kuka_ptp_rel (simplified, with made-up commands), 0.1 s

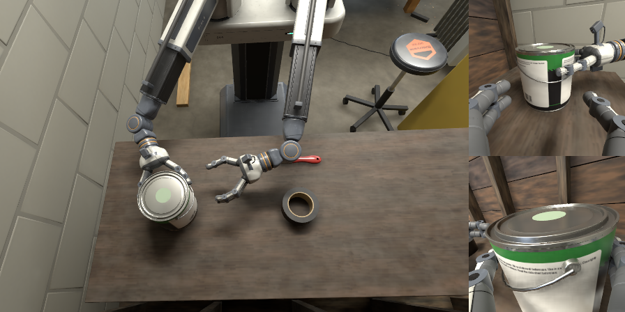R joints 30 68 144 97 -55 -17, 722 -334 112, 90 42 -13, 41 -91 -8, 126, tips 0 -69 147, 12 84 141, -12 84 141. L joints -12 71 202 91 -59 -22, 701 -184 115, 30 -94 -16, -95 -29 -9, 98, tips 0 58 146, 12 -57 146, -12 -57 147. Torso joints 648. Camera 975 -96 885, -42 -3 -91, 2 100 -5

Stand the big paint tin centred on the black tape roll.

R: PTP_REL {A1 -0.27, A2 -0.06, A3 -1.5, A4 0.17, A5 0.24, A6 -0.11}
R: GRIP(121.8)
L: PTP_REL {A1 -0.64, A2 -0.51, A3 3.2, A4 1.47, A5 0.78, A6 -0.81}
L: GRIP(98.2)
